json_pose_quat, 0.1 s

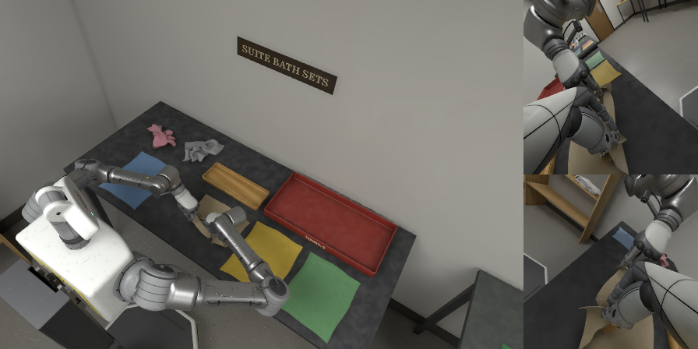R 489 -108 71, 0 0 -100, 3 100 0, 0, tips 17 41 134, 18 56 136, 7 49 68, -11 46 60. L 492 30 76, 0 0 -100, 3 100 0, 0, tips 18 -44 133, 20 -59 134, 7 -49 67, -11 -47 60. Base. Camera -98 -641 1433, 56 30 -77, 53 -85 6
{"right": {"position": [0.489, -0.108, 0.071], "rotation": [0.000, -0.013, -1.000, 0.000], "gripper": 0.000, "thumb": [0.017, 0.041, 0.134], "index": [0.018, 0.056, 0.136], "middle": [0.007, 0.049, 0.068], "ring": [-0.011, 0.046, 0.060]}, "left": {"position": [0.492, 0.030, 0.076], "rotation": [0.001, -0.014, -1.000, 0.002], "gripper": 0.000, "thumb": [0.018, -0.044, 0.133], "index": [0.020, -0.059, 0.134], "middle": [0.007, -0.049, 0.067], "ring": [-0.011, -0.047, 0.060]}, "base": [0.000, 0.000, 0.000]}

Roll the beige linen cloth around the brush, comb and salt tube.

{"right": {"position": [0.507, -0.108, 0.071], "rotation": [0.000, -0.012, -1.000, 0.000], "thumb": [0.019, 0.062, 0.126], "index": [0.022, 0.034, 0.125], "middle": [0.007, 0.048, 0.068], "ring": [-0.011, 0.045, 0.061]}, "left": {"position": [0.512, 0.030, 0.075], "rotation": [0.000, -0.014, -1.000, 0.003], "thumb": [0.019, -0.061, 0.126], "index": [0.021, -0.044, 0.127]}}
